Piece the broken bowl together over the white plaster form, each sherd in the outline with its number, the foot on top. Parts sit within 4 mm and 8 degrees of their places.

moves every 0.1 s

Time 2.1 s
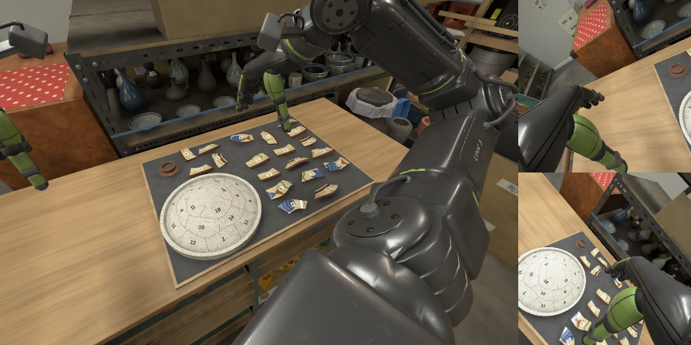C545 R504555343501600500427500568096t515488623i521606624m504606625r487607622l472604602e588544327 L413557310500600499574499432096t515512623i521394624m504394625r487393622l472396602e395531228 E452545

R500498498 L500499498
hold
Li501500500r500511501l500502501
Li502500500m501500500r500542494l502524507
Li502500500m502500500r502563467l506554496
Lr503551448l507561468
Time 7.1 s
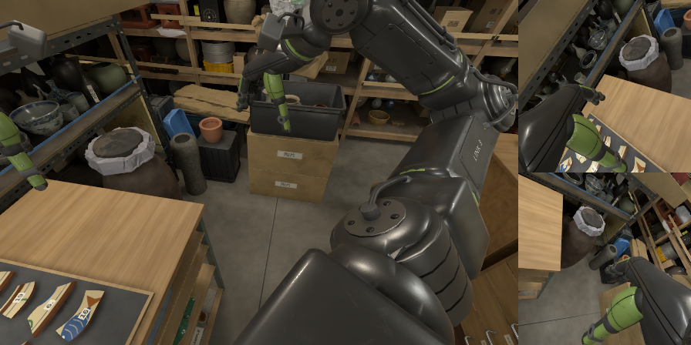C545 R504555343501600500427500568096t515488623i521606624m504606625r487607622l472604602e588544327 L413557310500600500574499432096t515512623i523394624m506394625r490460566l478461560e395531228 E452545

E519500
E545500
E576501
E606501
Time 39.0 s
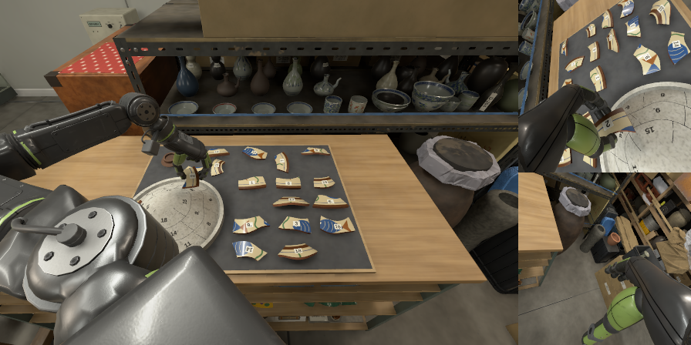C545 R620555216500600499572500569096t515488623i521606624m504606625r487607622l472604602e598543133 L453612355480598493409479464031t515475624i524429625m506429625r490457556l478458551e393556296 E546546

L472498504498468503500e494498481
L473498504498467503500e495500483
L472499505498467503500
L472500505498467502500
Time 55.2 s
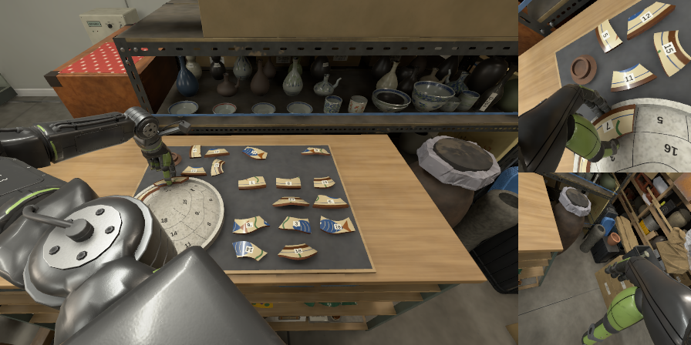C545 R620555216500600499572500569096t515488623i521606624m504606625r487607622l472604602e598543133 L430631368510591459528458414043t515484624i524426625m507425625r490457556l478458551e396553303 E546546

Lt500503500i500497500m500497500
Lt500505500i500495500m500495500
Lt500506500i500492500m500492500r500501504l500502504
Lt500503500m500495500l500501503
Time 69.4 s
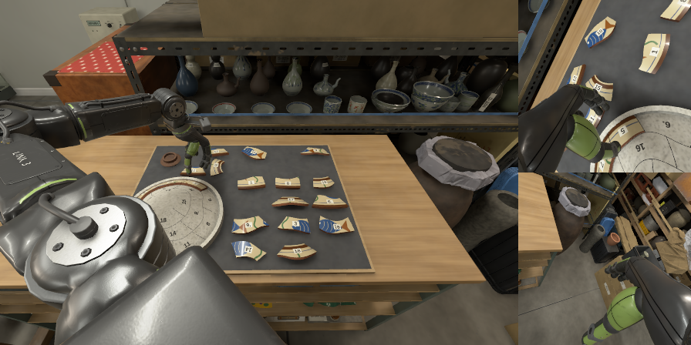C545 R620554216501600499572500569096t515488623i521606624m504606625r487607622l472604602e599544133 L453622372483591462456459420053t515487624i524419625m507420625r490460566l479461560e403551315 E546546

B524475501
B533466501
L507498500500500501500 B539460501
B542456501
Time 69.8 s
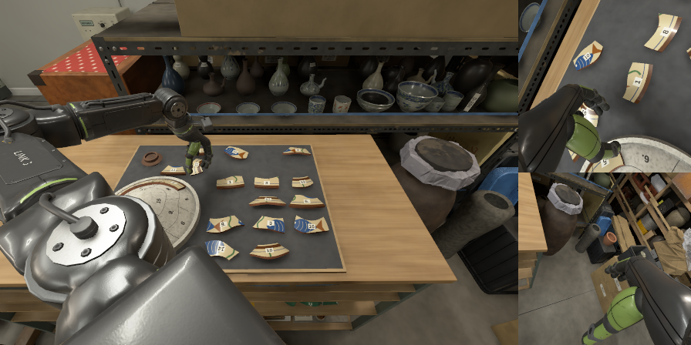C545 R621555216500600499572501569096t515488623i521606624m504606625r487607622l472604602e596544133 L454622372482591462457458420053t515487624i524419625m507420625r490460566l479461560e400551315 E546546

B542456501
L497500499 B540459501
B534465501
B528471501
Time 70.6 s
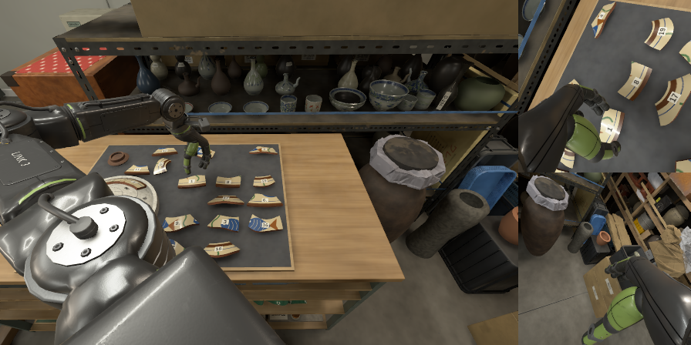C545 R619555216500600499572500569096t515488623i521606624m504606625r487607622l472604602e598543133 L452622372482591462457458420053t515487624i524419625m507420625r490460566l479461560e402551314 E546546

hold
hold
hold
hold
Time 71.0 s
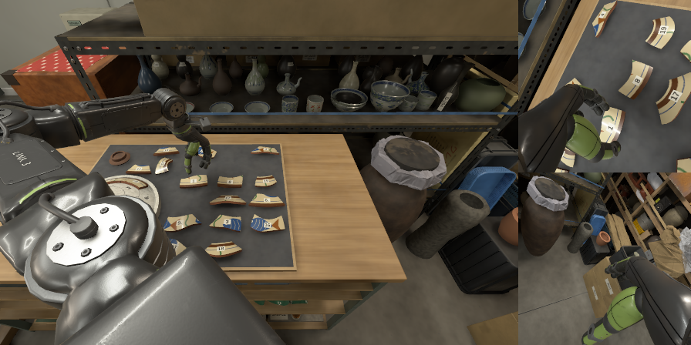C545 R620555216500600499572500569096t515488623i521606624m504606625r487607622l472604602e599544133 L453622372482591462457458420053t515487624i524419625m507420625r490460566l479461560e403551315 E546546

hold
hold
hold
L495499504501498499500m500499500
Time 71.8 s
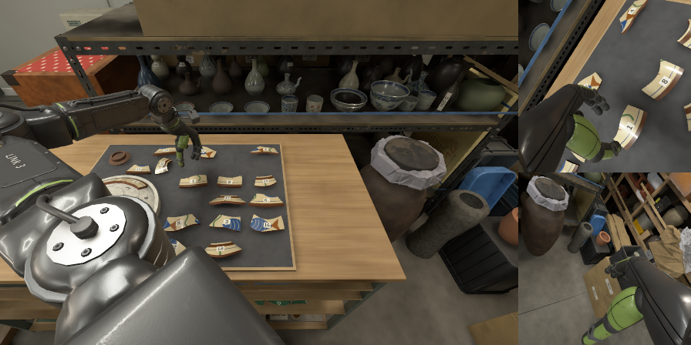C545 R620555216500600499572500569096t515488623i521606624m504606625r487607622l472604602e599544133 L443620382491594467467466412053t515487624i524419625m507419625r490460566l479461560e401550313 E546546

L460489537508487497500
L458489539509487498500
L458490540509487498500e504504506
L458493540509487499500e507505510
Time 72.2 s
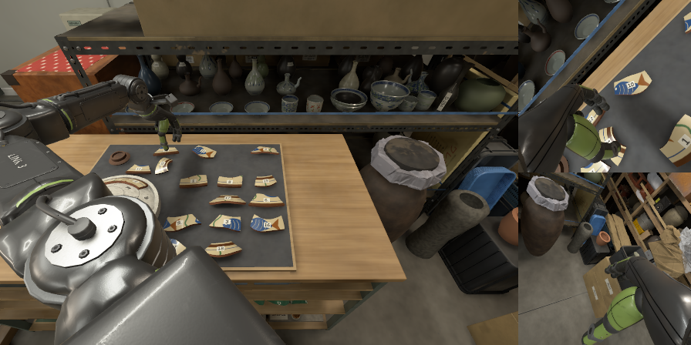C545 R620555216500600499572500569096t515488623i521606624m504606625r487607622l472604602e599544133 L425616400500598479484479404053t515487624i524419625m507419625r490460566l479461560e402551314 E546546

Re499499499 L460498538509487499500
L464505534509487500500
L470510528508487501500
L480511519506490501500
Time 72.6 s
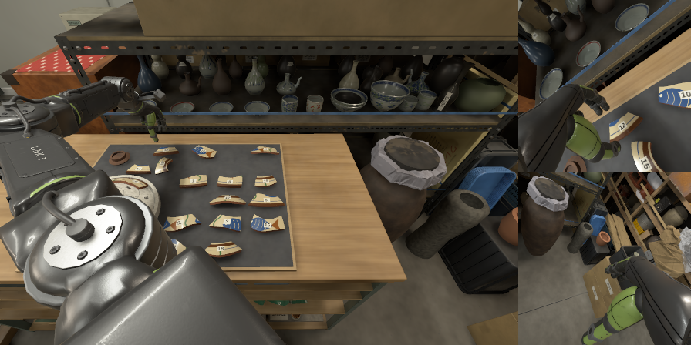C545 R620554216500600499572500569096t515488623i521606624m504606625r487607622l472604602e599544133 L410619414503599490503490401053t515487624i524419625m507419625r490460566l479461560e407552320 E546546

L489509511505494500500
L496505504
hold
L501499499500500501500
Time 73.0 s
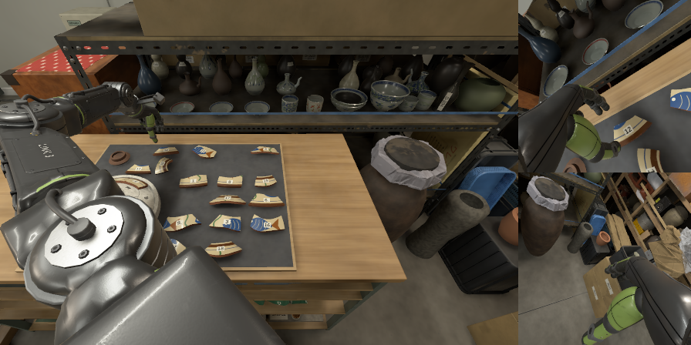C545 R620554216500600499572500569096t515488623i521606624m504606625r487607622l472604602e599544133 L408621416503600494506493400053t515487624i524419625m507419625r490460566l479461560e408552321 E546546

hold
hold
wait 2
L502499500
L503498500
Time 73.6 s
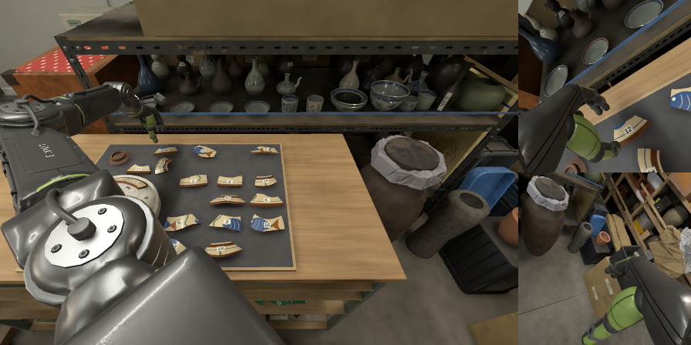C545 R620555216500600499572500569096t515488623i521606624m504606625r487607622l472604602e599544133 L408621416502600493506493400053t515487624i524419625m507419625r490460566l479461560e408552321 E546546

L502498499
hold
hold
hold
L501506499
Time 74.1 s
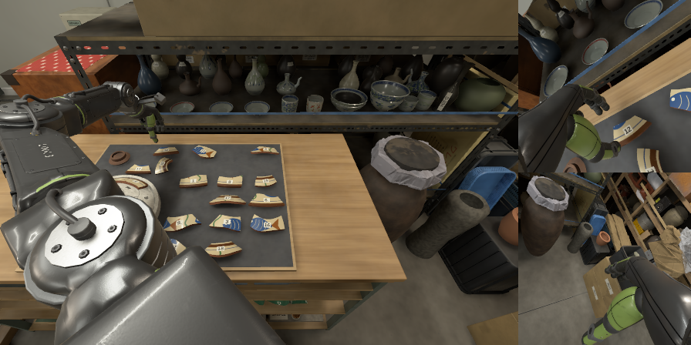C545 R620555216500600499572500569096t515488623i521606624m504606625r487607622l472604602e599544133 L408621416502600493506493400053t515487624i524419625m507419625r490460566l479461560e408552321 E546546

L501514499
L501522498
L500527497
L500526497
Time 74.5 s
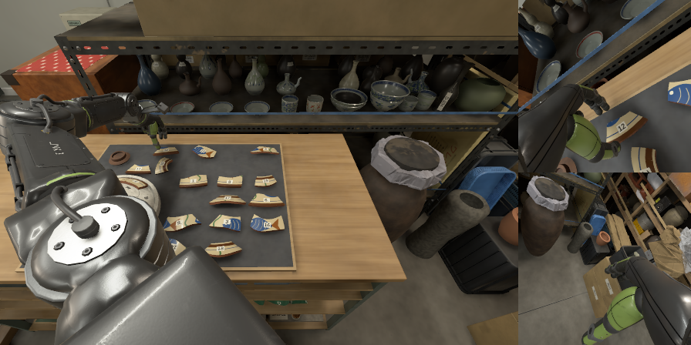C545 R620555216500600499572500569096t515488623i521606624m504606625r487607622l472604602e599544133 L408630415502600493506493400053t515487624i524419625m507419625r490460566l479461560e410552324 E546546

L501521498
L501514499
L501509499t500494500i500506500m500506500
L501504499t500498500i500501500m500501500
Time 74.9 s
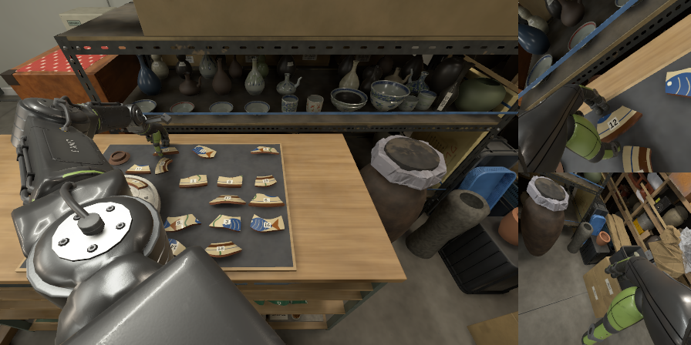C545 R620554216500600499572500569096t515488623i521606624m504606625r487607622l472604602e599544133 L408637414502600494506493400051t515486624i524421625m507420625r490460566l479461560e413553326 E546546

L500502499t500494500i500503500m500503500r500500499l500500499
Li500504500m500505500r500500501l500501500
Lm500505500r500500501l500501500
Lt500496500i500505500m500505500r500500501l501500500
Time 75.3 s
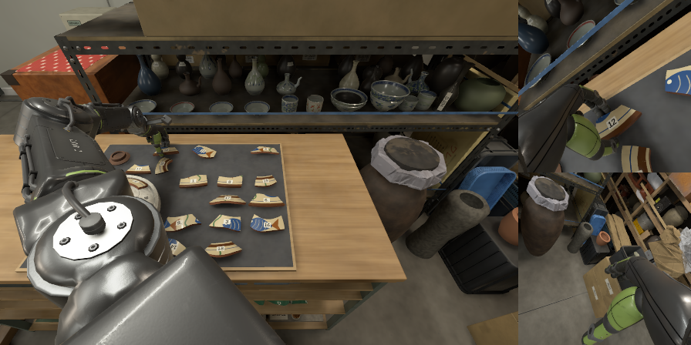C545 R620555216500600499572500569096t515488623i521606624m504606625r487607622l472604602e599544133 L408638414502600494506493400041t516481625i524426625m507425625r490460566l478461560e414553327 E546546

Lt499501500i500504500m500499500
Lt500498499i500501500m500501499
Lt500493499i500501500m500504499r500500498l500500498
L501498499t501487498i499503499m500506499r500500497l500500497
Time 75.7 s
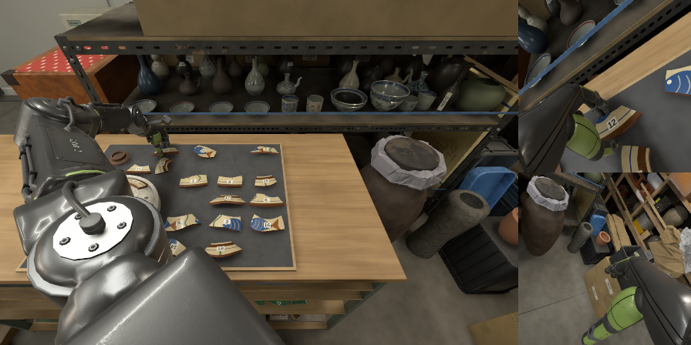C545 R620555216500600499572500569096t515488623i521606624m504606625r487607622l472604602e599544133 L408638414502600494507493400040t515481624i524427625m507425625r490460566l479461559e414553327 E546546

L501495499r500500497
L501490499i499505499m499507499r500500497l501499497
L500484499i500506499r500500497
L500479499500501499500r500500497l501499498
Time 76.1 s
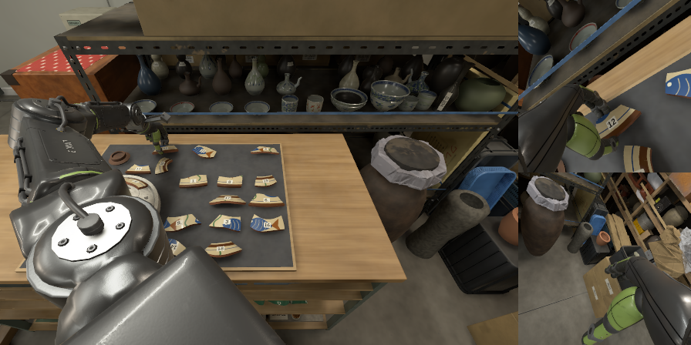C545 R620555216500600499572500569096t515488623i521606624m504606625r487607622l472604602e599544133 L408635414502600494506493400038t516480624i523428625m506426626r490460562l479460555e412553325 E546546

L498474496500502499500t500489498r500500497l500500498
L495472489500504498500
L488469475499508496500r500499497l500500498
L481467462499512494500
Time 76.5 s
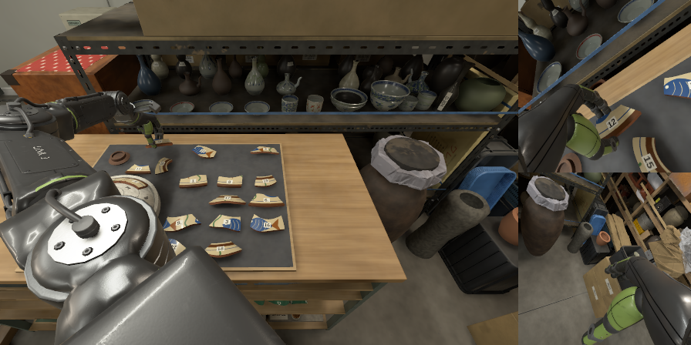C545 R620555216500600499572500569096t515488623i521606624m504606625r487607622l472604602e599544133 L406624409505600493500493400038t516480624i524428625m506426626r490460559l479460553e404551317 E546546

L476471453499514493500
L475477449500515492500r500499499l500499499
L475483448501515492500
L475487447503514492500
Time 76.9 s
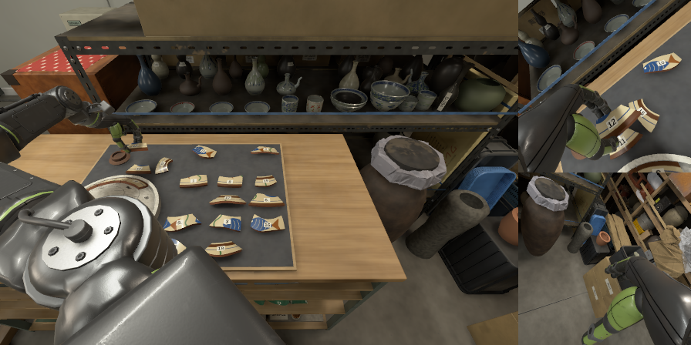C545 R620554216500600499572500569096t515488623i521606624m504606625r487607622l472604602e599544133 L395614389514599491479494402038t516480624i524428625m506426626r490459557l478459552e394553298 E546546

L475491447504513493500r500499499l500499499
L474493446506513494500
L474495445507514495500
L475497445508513496500
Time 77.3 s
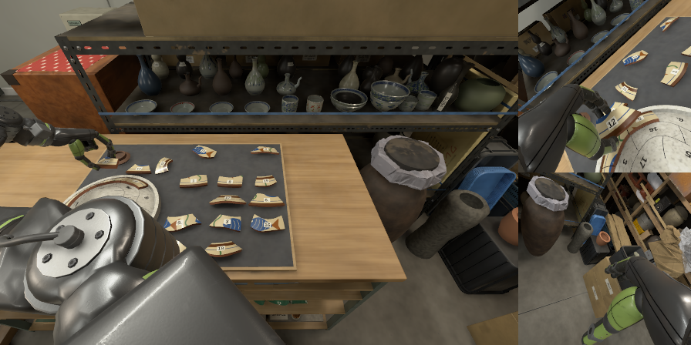C545 R620554216500600499572500569096t515488623i521606624m504606625r487607622l472604602e599544133 L384611366521598496460505408038t516480624i524428625m506426626r490458556l478458551e389560279 E546546

L476499446509512497500
L475501445510512498500
L475504446511512499500
L477507447510511499500e503508477
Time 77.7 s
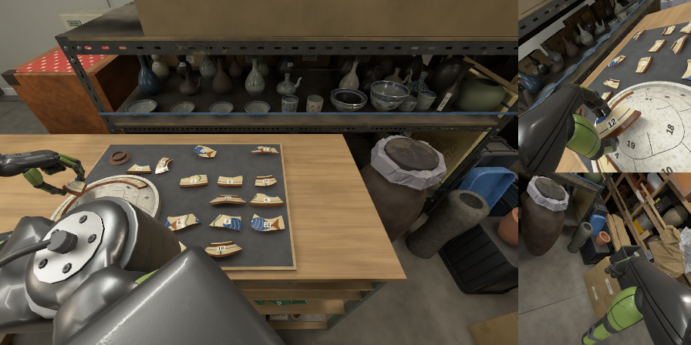C545 R620555216500600499572500569096t515488623i521606624m504606625r487607622l472604602e599544134 L373612344524597507445520419038t516480624i524428625m506426626r490458556l478458551e390567264 E546546

Re499499499 L481510455509510500500e499486483
L483512461508509501500e497472489
Re501501500 L484513465508507501500e497481497
L486520468509508502500e500504502
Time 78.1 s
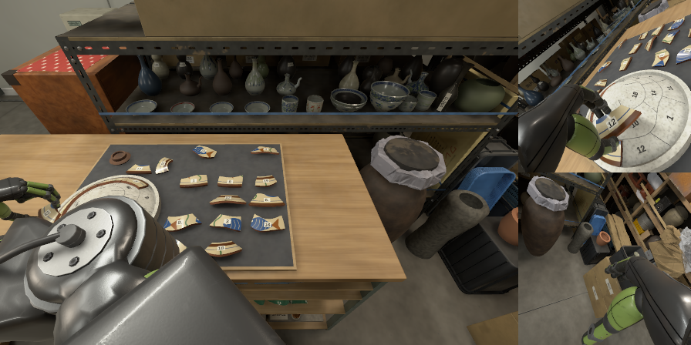C545 R620555217500600499572500569096t515488623i521606624m504606625r487607622l472604602e600544134 L364617326525595516435529430038t516480624i524428625m506426626r490458556l478458551e389560259 E546546

L490526474509510502500e503520508
Re499499499 L496524485507508501500e503520511
L501515496504505501500
L502506501
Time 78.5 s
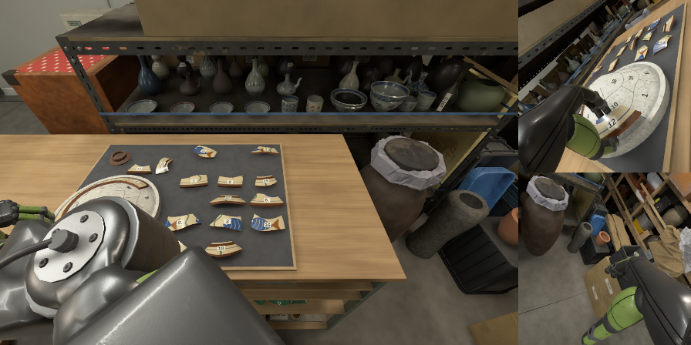C545 R620555217500600499572500569096t515488623i521606624m504606625r487607622l472604602e600544134 L362626319525594524428535441038t516480624i524428625m506426626r490458556l478458551e390568262 E546546

L502502500
hold
hold
L503503502502500501500
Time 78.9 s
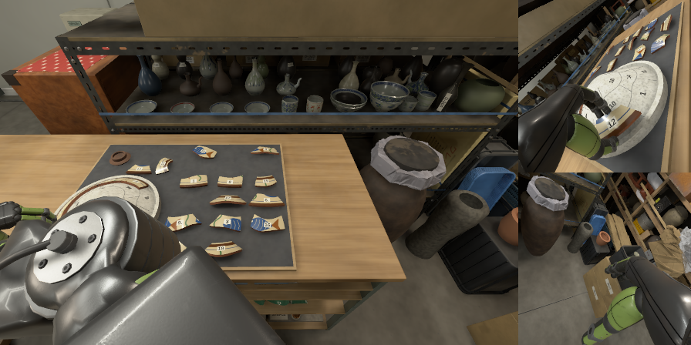C545 R620555217500600499572500569096t515488623i521606624m504606625r487607622l472604602e599544134 L362627319525594524427535441038t516480624i524428625m506426626r490458556l478458551e390568262 E546546

L505507505503500503500
L506507505503500503500t499489498m501507498r499499499e500499493
Re499499499 L505506504503499502500e499494496
L504504502e499495498
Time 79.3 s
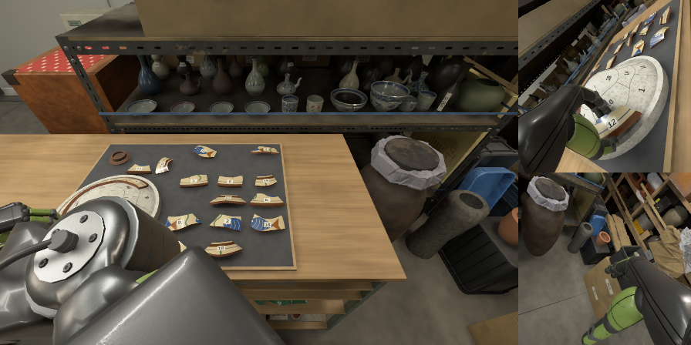C545 R620555217500600499572500569096t515488623i521606624m504606625r487607622l472604602e600545134 L363630320522593528426535442038t515480624i524428625m507426626r490457556l478458551e391568260 E546546

L503502502501500501500e500498499
hold
hold
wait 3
L500500501t501489498i499504499
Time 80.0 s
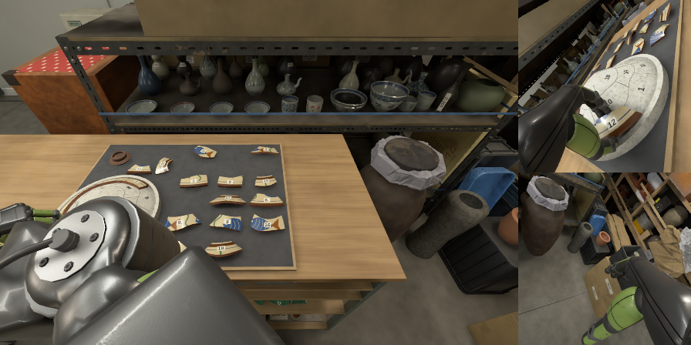C545 R620555217500600499572500569096t515488623i521606624m504606625r487607622l472604602e600544134 L364631321521593529426535443038t515480624i524428625m507426626r490457556l478458551e390567259 E546546

hold
hold
hold
Lt500494499i500502500m500504499
Lt500501500i501500500m500501500
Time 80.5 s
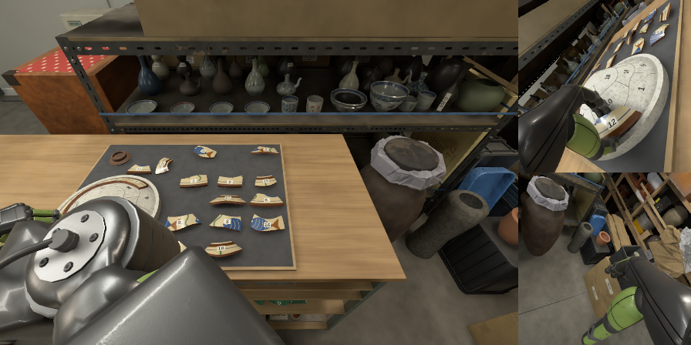C545 R620555217500600499572500569096t515488623i521606624m504606625r487607622l472604602e600544134 L363631321521593529426535443038t515480624i524428625m507426626r490457556l478458551e390567260 E546546

Lt500502500i500498500m500498500
Lt500505500i500496500m500496500
Lt500507500i499493500m500494500r500501502l500501501
Lt500508500i500492500m499495499r501503503l501503503
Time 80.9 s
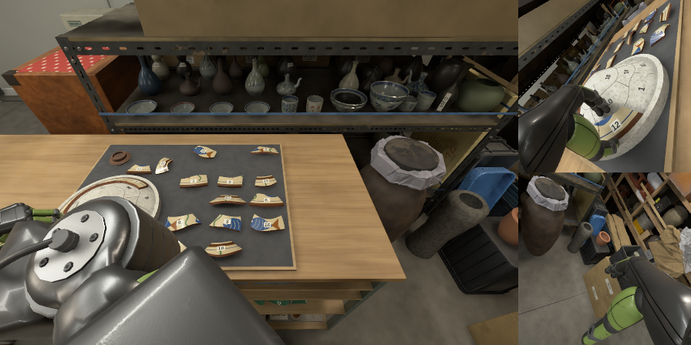C545 R620555217500600499572500569096t515488623i521606624m504606625r487607622l472604602e600544134 L363631321521593529426535443045t515482624i523423625m507421626r490458557l478459551e390567260 E546546

Lt500508500i500493500r500502506l500501504
L501500501m499499500r500501504l501501503
Lt500502500i500495500l501501506
Lt500498500m500501500r500500502
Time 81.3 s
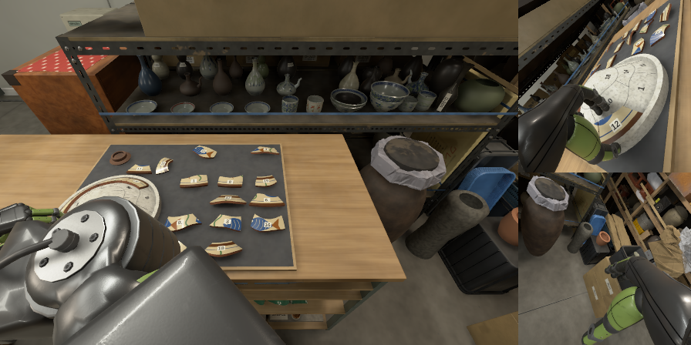C545 R620555217500600499572500569096t515488623i521606624m504606625r487607622l472604602e600544134 L363631321521593529426535443055t515489624i523420625m506419625r490460561l479461557e391567260 E546546

L502499501i501496501m500501500r500500502
L501499501r500500502
L500497500r500500502
L499496499r500500502
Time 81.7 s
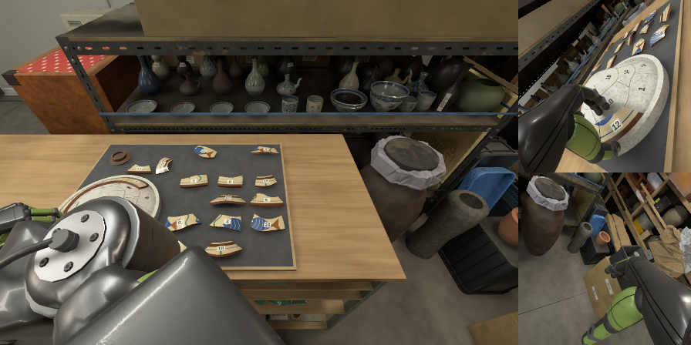C545 R620555217500600499572500569096t515488623i521606624m504606625r487607622l472604602e600544134 L363630321521593529426535443054t515487624i524417626m506420625r490460564l479461559e390567260 E546546

L498492497i500501500r500500502
L496488495i500503500
L494485493
L493484493
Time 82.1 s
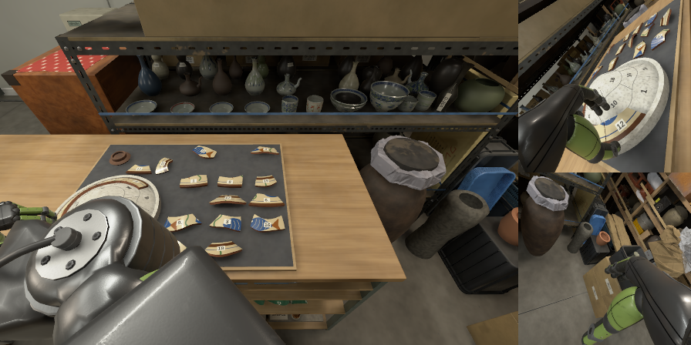C545 R620555217500600499572500569096t515488623i521606624m504606625r487607622l472604602e600544134 L361626318521593529426535443053t515487624i524419626m506420625r490460566l479461559e390565259 E546546

L496488495
L499494498
hold
hold
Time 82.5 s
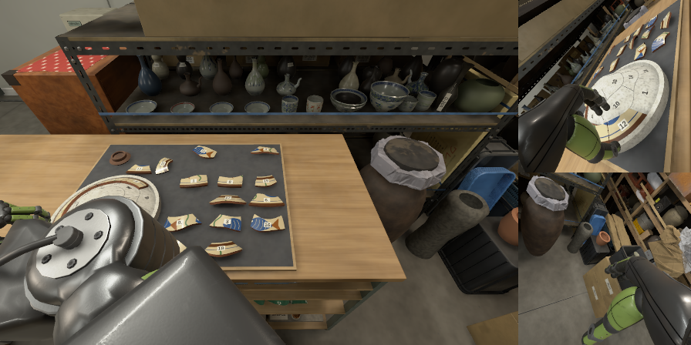C545 R620555217500600499572500569096t515488623i521606624m504606625r487607622l472604602e600544134 L360624317521593529426535443053t515487624i524419626m506420625r490460566l479461559e390564259 E546546

L503493501499503500500t500502500i500499499m500498500
L507486503497508499500
L518480507494515499500
L532477511492522498500
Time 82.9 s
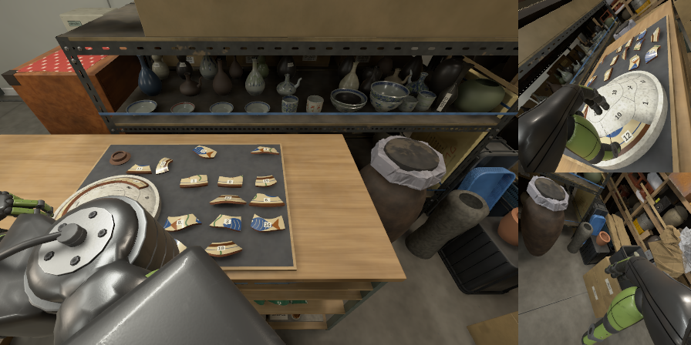C545 R620555217500600499572500569096t515488623i521606624m504606625r487607622l472604602e600544134 L365618319526594519418533453055t515488624i524418625m506418625r490460566l479461559e389560262 E546546

L545479514492525498500
L554482517493525497500
L559486518494526497500
L559489518495526496500
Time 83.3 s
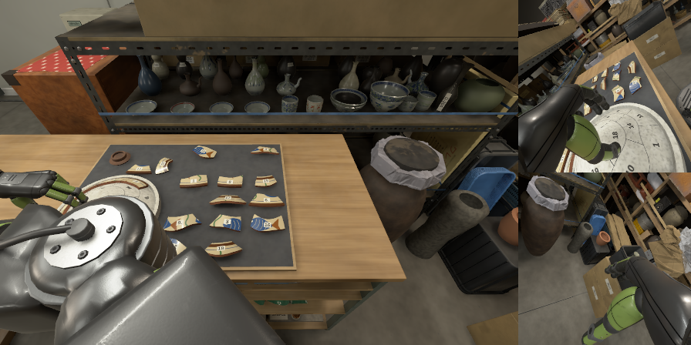C545 R620555217500600499572500569096t515488623i521606624m504606625r487607622l472604602e600544134 L388611325534594498407533484056t515489624i524418625m506418625r490460566l479461559e388553267 E546546

L559492517495526496500e500494525
L560494518497526496500e501495530
L560495518498525496500e503498533
L560496518499526496500e505502536
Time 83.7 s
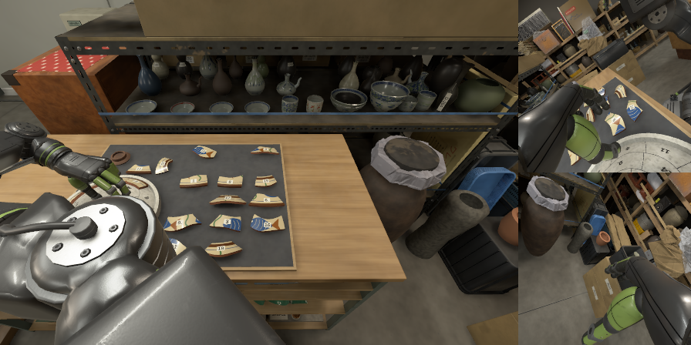C545 R620555216500600499572500569096t515488623i521606624m504606625r487607622l472604602e600544134 L414609331535592480409538518056t515489624i524418625m506418625r490460566l479461559e389551279 E546546

Re498497498 L560498517501526496500e508504540
L561499517502526496500
L560499516504525497500
L561500516505525497500
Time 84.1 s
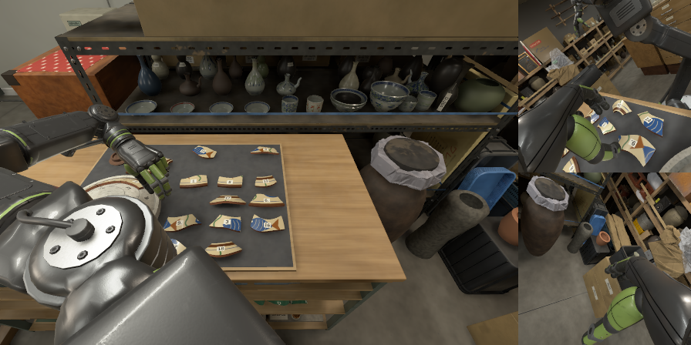C545 R620555216500600499572500569096t515488623i521606624m504606625r487607622l472604602e599544133 L439609338529591471425541552056t515489624i524418625m506418625r490460566l479461559e393552297 E546546

L561501516506525498500
L562502516507525499500
L561503515508525499500
L561504515508524499500
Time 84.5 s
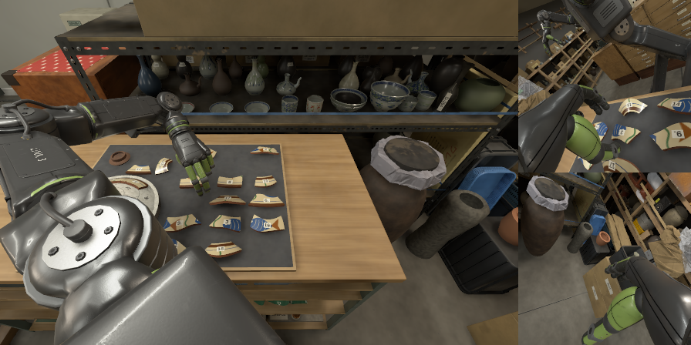C545 R620555216500600499572500569096t515488623i521606624m504606625r487607622l472604602e599544133 L465610344520594471452535580056t515489624i524418625m506418625r490460566l479461559e406552319 E546546

L561505515509524500500
L561507514510524500500
L561509513510524501500
L559511512511524502500
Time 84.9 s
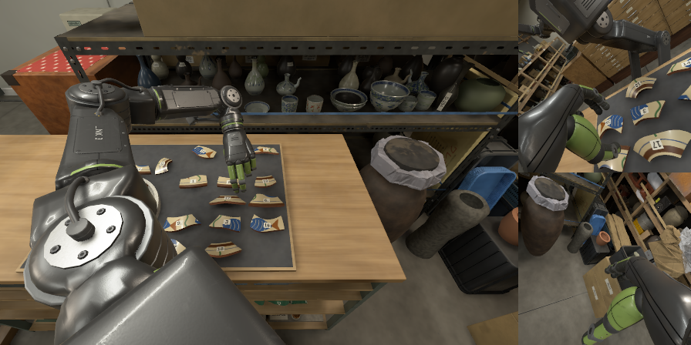C545 R620555216500600499572500569096t515488623i521606624m504606625r487607622l472604602e599544133 L491614350509597479484523596056t515489624i524418625m506418625r490460566l479461559e429551338 E546546

L553513510511524502500
L544514508510523502500e557498519
L530513505508518502500e544497511
L516509502505511501500
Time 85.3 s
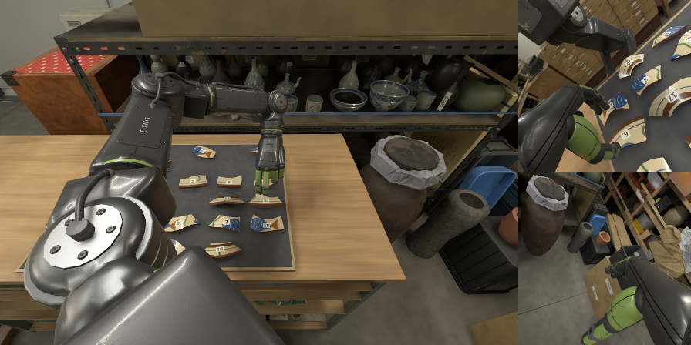C545 R620555216500600499572501569096t515488623i521606624m504606625r487607622l472604602e598544133 L507621354501599490513510599056t515489624i524418625m506418625r490460566l479461559e452551346 E546546

L505505500
L500501500501501500500
L499499500
hold
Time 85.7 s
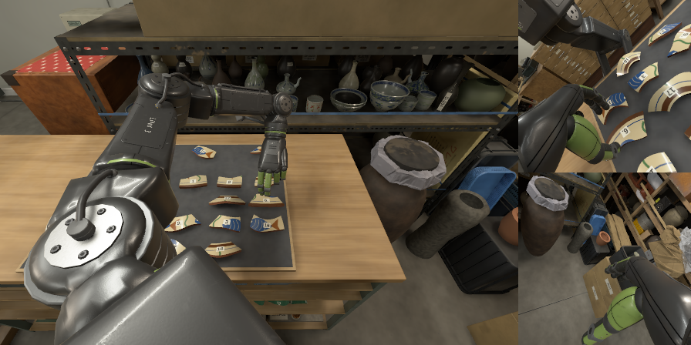C545 R620555216500600499572500569096t515488623i521606624m504606625r487607622l472604602e598544133 L508622354501600491516509598056t515489624i524418625m506418625r490460566l479461559e456551347 E546546

hold
hold
L498499499
L497499498
